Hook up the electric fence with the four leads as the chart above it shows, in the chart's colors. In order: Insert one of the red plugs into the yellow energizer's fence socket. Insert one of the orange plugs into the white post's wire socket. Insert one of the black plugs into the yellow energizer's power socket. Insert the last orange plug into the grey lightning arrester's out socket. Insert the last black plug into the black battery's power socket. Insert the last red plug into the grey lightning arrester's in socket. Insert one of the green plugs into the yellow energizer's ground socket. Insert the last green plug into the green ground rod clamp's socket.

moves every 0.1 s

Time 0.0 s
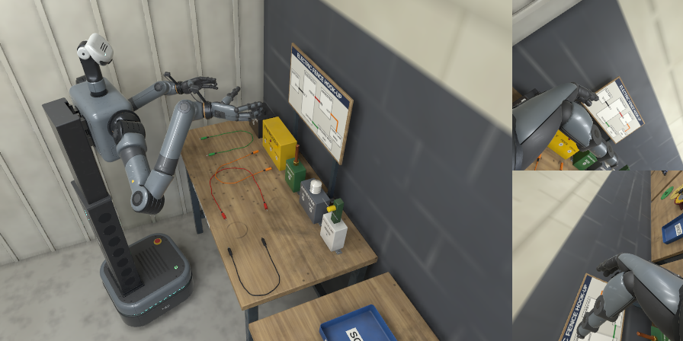C543 R487698559576486563565517426096t517487622i529606624m506607625r482607621e400754487 L433753675562484423424509436096t517513622i529394624m506393625r482393621e302796676

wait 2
Lr501511502
Lr504542495
Lr505564468
Lr504554450
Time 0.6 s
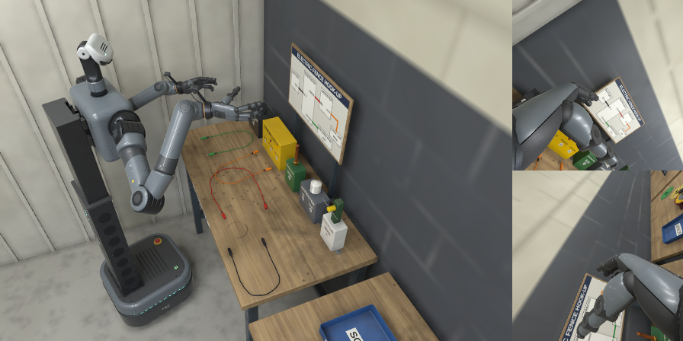C543 R487698559576486563565517426096t517487622i529606624m506607625r482607621e400754487 L433753675562484423424509436096t517513622i529394624m506393625r486434616e302796676

Lr501527455
hold
Lr500501492
Lr500500495
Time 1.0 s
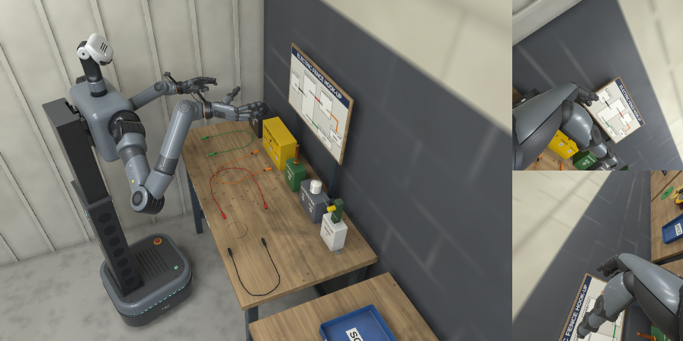C543 R487698559576486563565517426096t517487622i529606624m506607625r482607621e400754487 L433753675562484423424509436096t517513622i529394624m506393625r487461571e302796676

Lr500499496 B500500497
B500500490
B500500480
R500500499 B500500469
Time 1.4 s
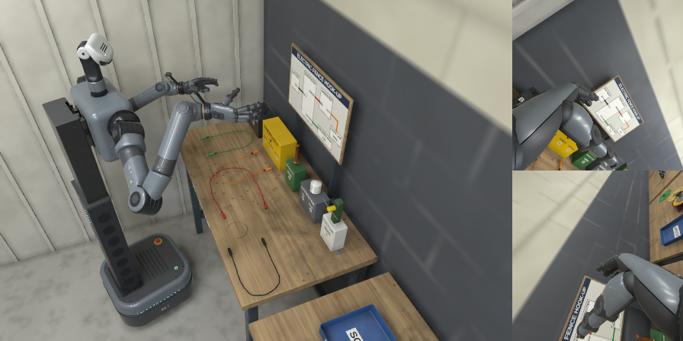C543 R487698556578486561563517424096t517487622i529606624m506607625r482607621e397754485 L435753673560484422422509438096t517513622i529394624m506393625r487460567e304796677

R500500498 B500500460
L501500498 B500500452
R499500498 B500500445
B500500438
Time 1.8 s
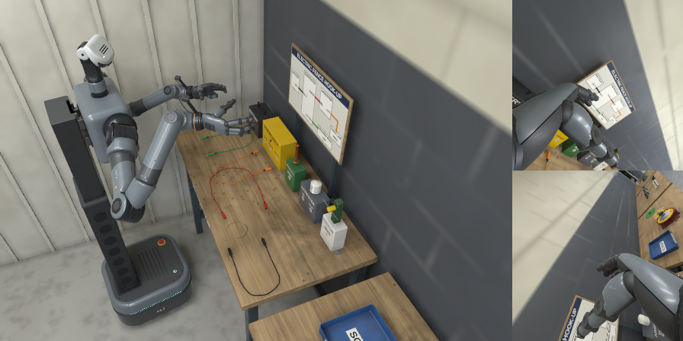C543 R481698534586486550552517416096t517487622i529606624m506607625r482607621e382754477 L446753657549484414414509449096t517513622i529394623m506393625r487460567e317796679

B500500431
L500499499 B500500426
R500500499 B500500422
B500500420
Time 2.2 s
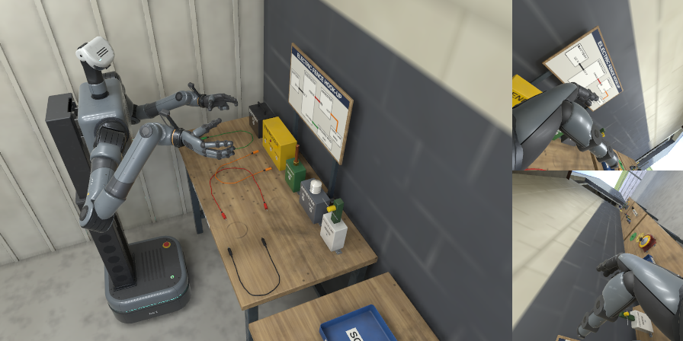C543 R466698502594486530533517407096t517487622i529606624m506607625r482607621e357754468 L458753630529484406405509469096t517513622i529394624m506393625r487460567e337796679

R499500499 B500500418
B500500418
B500500418
B500500421
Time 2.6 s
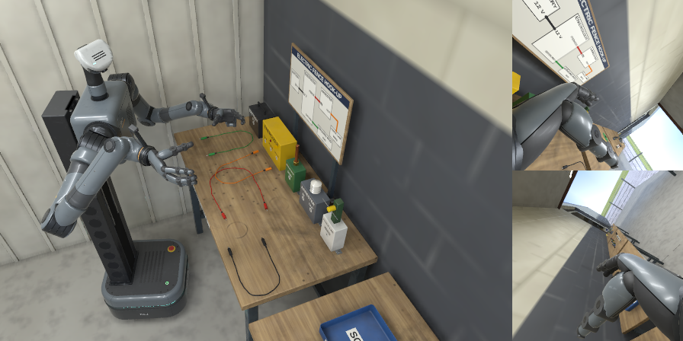C543 R441698472599486507509517402096t517487622i529606624m506607625r482607621e327754465 L465753597506484401401509493096t517513622i529394623m506393625r487460567e359796675

B500500424
B500500429
B500500434
B500500441
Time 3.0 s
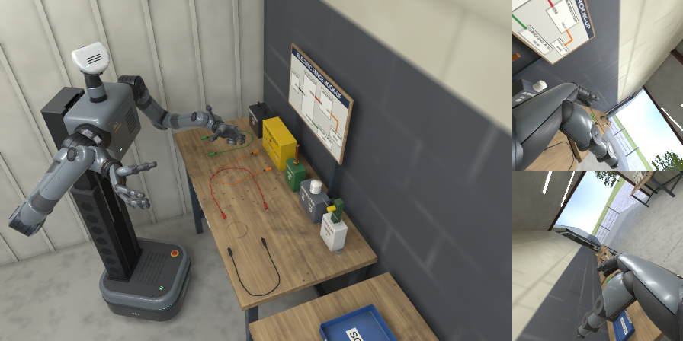C543 R413698450598486485488517402096t517487622i529606623m506607625r482607621e301754468 L463753568484484403401509514096t517513622i529394624m506393625r487460567e377796666

R501499501 L500500501 B500500449
B500500458
R501500501 B500500467
R501500501 L501500502 B500500476
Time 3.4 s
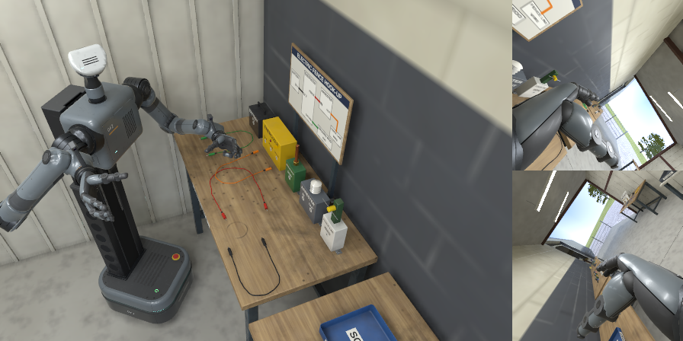C543 R394698440595486472475517405096t517487622i529606623m506607625r482607621e286754473 L460753550471484405404509527096t517513622i529394624m506393625r487460567e387796659

R501500501 B500500485
R502500501 L500500502
hold
hold
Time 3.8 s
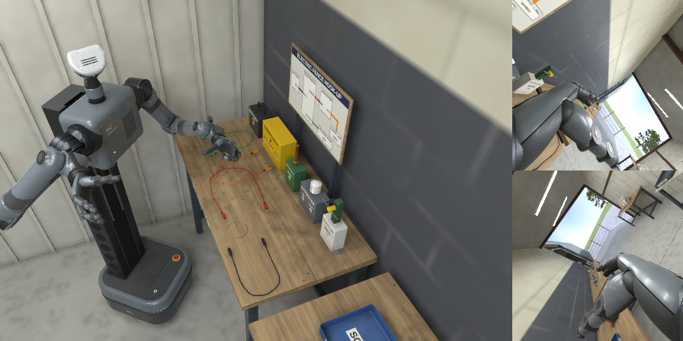C543 R391698439594486470472517405096t517487622i529606623m506607625r482607621e283754474 L459753547469484406405509530096t517513622i529394624m506393625r487460567e389796658

hold
L500500500
hold
hold
L501501501504499498500t500497501i500503501m500503500
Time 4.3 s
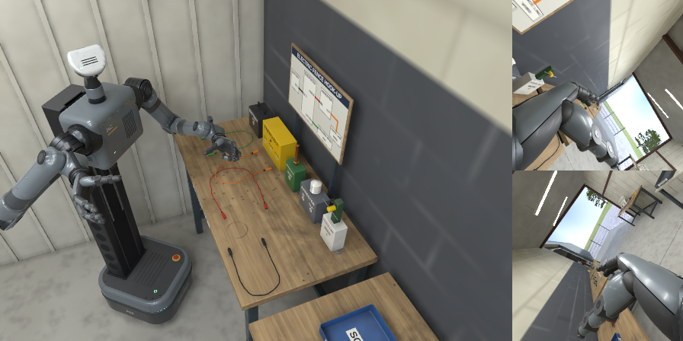C543 R391698439594486470472517405096t517487622i529606623m506607625r482607621e283754474 L459753547469484406405509530096t517513622i529394624m506393625r487460567e389796658

L503503503508497497500t500492502i499508501m500509500
L504505504512496495500t500488502i499511501m500512500
L504506504515496494500t500490501i499512500m500512500
L504506504516495493500t500489500i499511500m500512500
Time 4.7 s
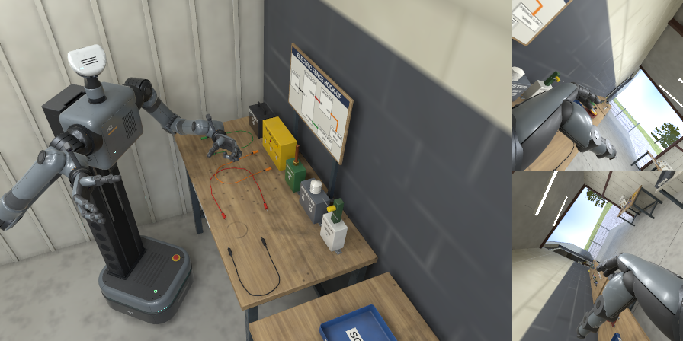C543 R391698439594486470472517405096t517487622i529606623m506607625r482607621e283754474 L460755549473502404404511527080t517502624i528406625m506405625r487460567e390795658

L505507504516494493500t500490500i499512500m500512500
L505507503516495493500t500490500i499512500m500512500
L505506503516495493500t500489500i499511500m500512500
L505507504516495494500t500490500i499512500m500512500
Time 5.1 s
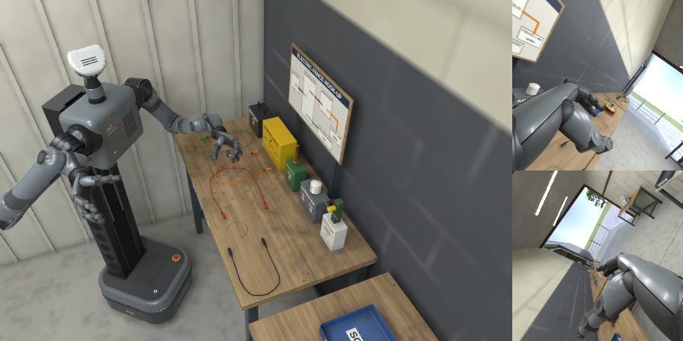C543 R391698439594486470472517405096t517487622i529606623m506607625r482607621e283754474 L463759550483528405404515522055t517491624i527420625m506419625r487460567e392795658

L505507504516495494500t500491500i499512500m500512500
L505507503516495493500t500491500i499508500m500511500
L505507503516494493500t500490500i499506500m500505500
L504507503516494493500t500497500i500501500m500501500
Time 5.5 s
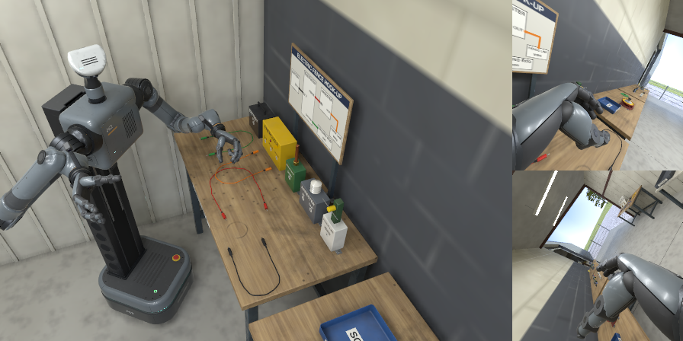C543 R391698439594486470472517405096t517487622i529606623m506607625r482607621e283754474 L466763552495551414404520518031t517479624i526431625m506432625r487460567e396793658

L504507503517495493500t501488497i499509498m500507498r500500498
L505508502517495494500t500498500i500501500m500502500r500500499
L507510503516494494500t500491498i500504499m500504499
L509514505515493494500t502478493i499509497m500509496r500500498
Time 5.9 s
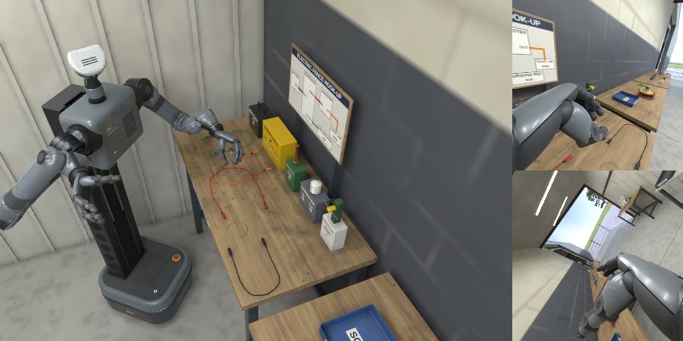C543 R391698439594486470472517405096t517487622i529606623m506607625r482607621e283754474 L469767554507570429404525515021t517473623i525435624m506435624r487460566e401791657

L511519507515492494500t500498500i500501500m500501500r500500501
L514524510514491494500t499506502i500496501m500496501
L517529512513489494500
L520534514512488496500e498501499
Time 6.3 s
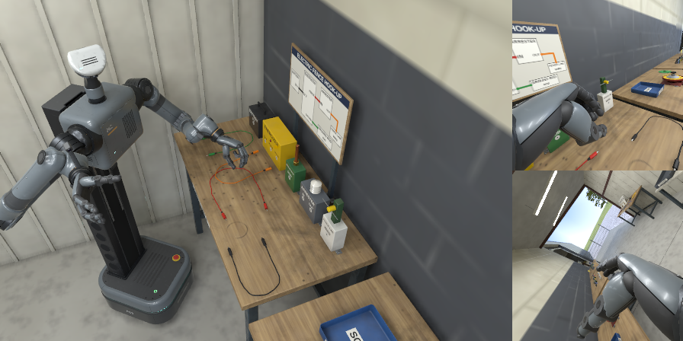C543 R391698439594486470472517405096t517487622i529606623m506607625r482607621e283754474 L475778559523582447405531507019t517471623i525435624m506435624r487460567e402791656

L523538515510488497500e498502498
L525540516507488499500e495504497
L525542517504488500500e493505496
L525541517503488500500e494505495
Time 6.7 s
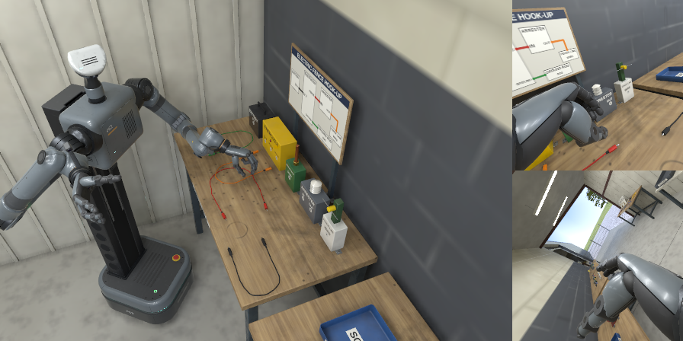C543 R391698439594486470472517405096t517487622i529606623m506607625r482607621e283754474 L486795566533586462406533494023t516473624i525434624m506433624r487460567e400792655

L525541517503489500500
L525540517504488500500
L525539517505488499500
L520531513505490499500
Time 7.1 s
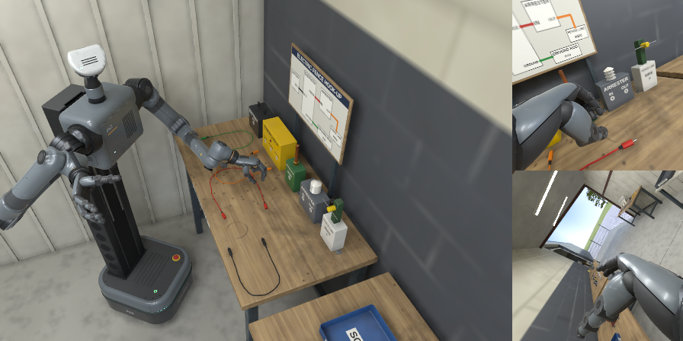C543 R391698439594486470472517405096t517487622i529606623m506607625r482607621e283754474 L497813573539588473408534479023t516473624i525434624m506433624r487460567e399794651

L513521509503493499500
L506510505
L502503502501499500500
hold
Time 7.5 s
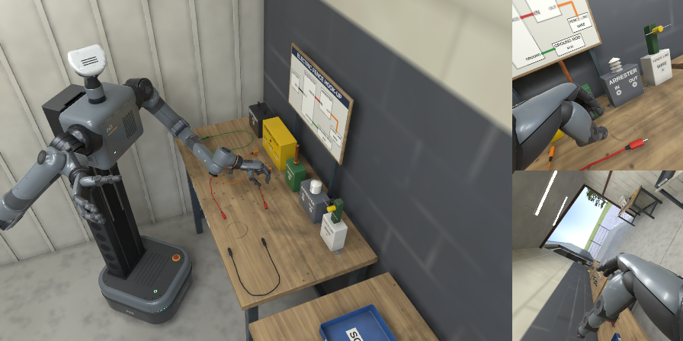C543 R391698439594486470472517405096t517487622i529606623m506607625r482607621e283754474 L501819576541589479410535475023t516473624i525434624m506433624r487460567e400794648

hold
L502509493502500505500e509497494
L505518487504501511500
L507524483506501514500
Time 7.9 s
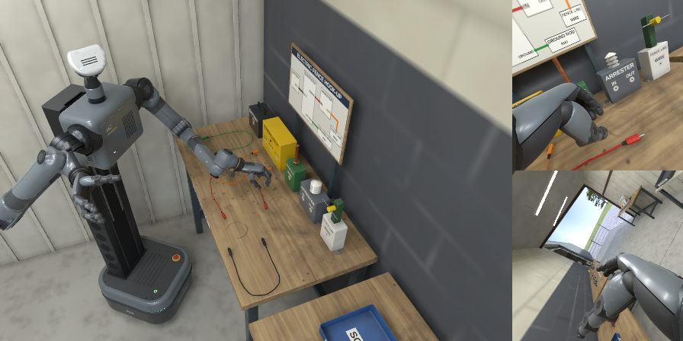C543 R391698439594486470472517405096t517487622i529606623m506607625r482607621e283754474 L502823573534592481407529476023t516473624i525434624m506433624r487460567e403793645

L507526482507501516500
L507526483507501516500
L507524484506500516500
L505520488506500515500
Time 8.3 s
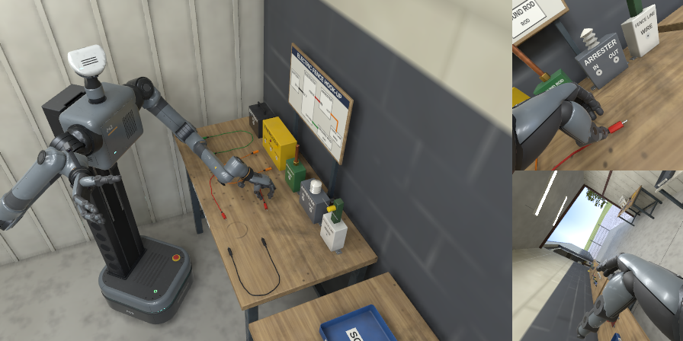C543 R391698439594486470472517405096t517487622i529606623m506607625r482607621e283754474 L504834566510599491403508479023t516473624i525434624m506433624r487460567e411789631

L503514492505501513500
L501511496503501508500
L500508499
L500506501
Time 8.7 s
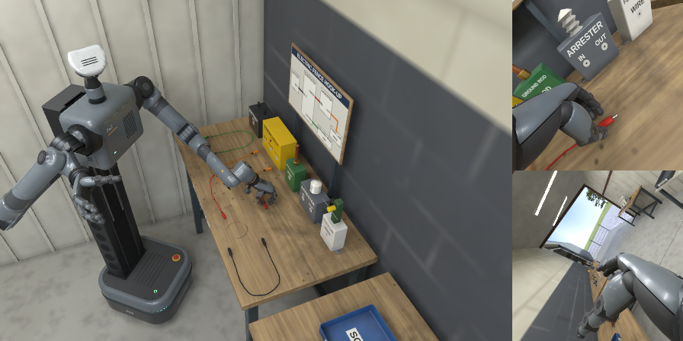C543 R391698439594486470472517405096t517487622i529606623m506607625r482607621e283754474 L504840564497600496402497480023t516473624i525434624m506433624r487460567e415786624

L500503500
hold
hold
L500500500
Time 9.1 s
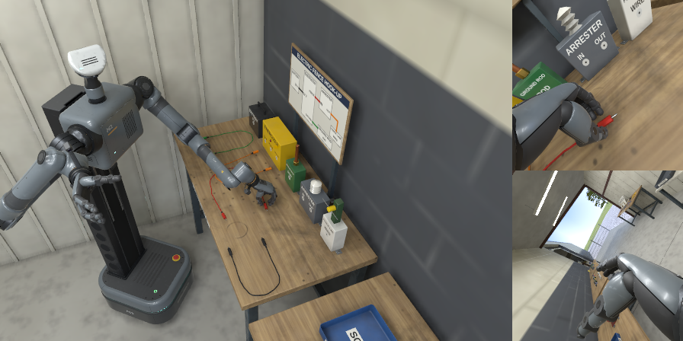C543 R391698439594486470472517405096t517487622i529606623m506607625r482607621e283754474 L504841563498600496402497480023t516473624i525434624m506433624r487460567e415786624

L500501500
L500502501
L500503500
L500504500
